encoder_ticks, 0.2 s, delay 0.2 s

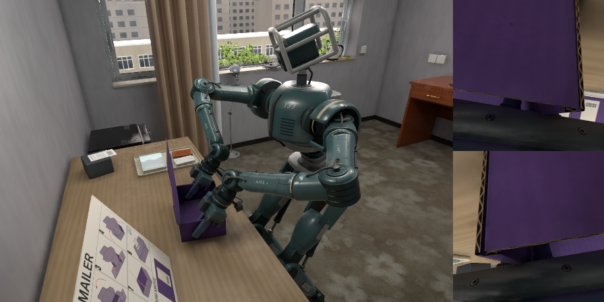R joints 105 4 -125 99 63 -68 118, 507 -18 828, 59 -15 -80, 22 98 -3, 12. L joints 84 51 -101 109 45 -55 64, 549 193 831, 62 -10 -78, 19 98 3, 15. Torso joints 316. Base. Camera 719 863 1437, -35 -83 -43, -91 41 -4
3247,2089,623,3172,2767,1270,3388,12,3003,2625,896,3293,2555,1418,2780,15,316,0,0,2048

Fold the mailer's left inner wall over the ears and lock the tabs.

3226,2075,597,3165,2726,1271,3419,12,2995,2631,911,3282,2575,1424,2742,6,320,0,0,2048
